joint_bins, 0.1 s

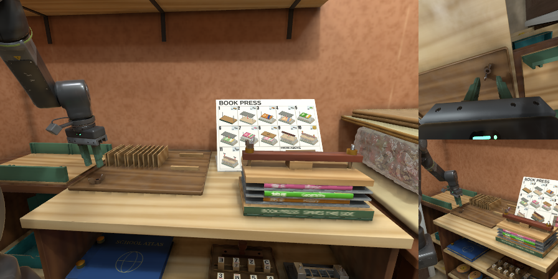R joints -52 37 94 -7 44 41, 426 334 879, 13 3 -99, -26 97 0, 36. Torso joints 412. Base. Camera 73 -326 1118, 83 51 -24, 52 -85 0

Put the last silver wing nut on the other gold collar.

128 133 129 127 122 131 84 128 128 128 128
